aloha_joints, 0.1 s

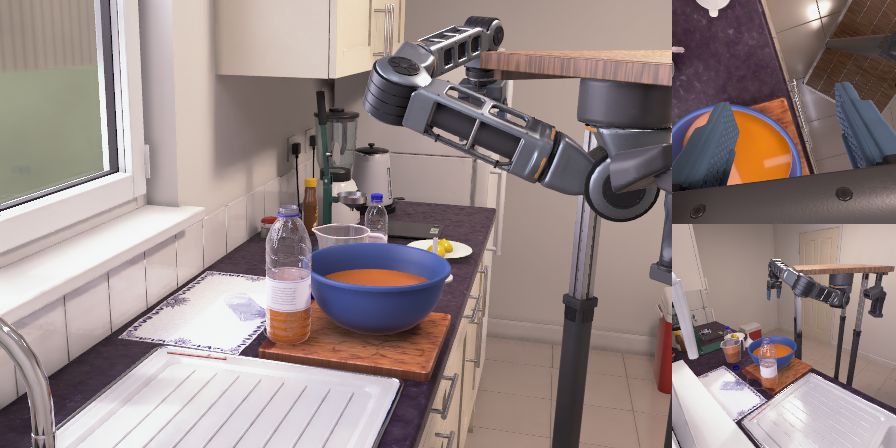R joints 39 107 67 114 67 90 -17, 227 -449 1324, -18 -13 -97, -62 79 1, 74. Torso joints 434. Camera 1347 879 1565, -48 -84 -25, -87 49 2
[0.681, 1.875, 1.169, 1.995, 1.178, 1.572, -0.305, 0.79, 0.434]

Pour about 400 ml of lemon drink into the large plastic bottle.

[0.657, 1.863, 1.210, 2.015, 1.253, 1.499, -0.430, 0.76, 0.434]
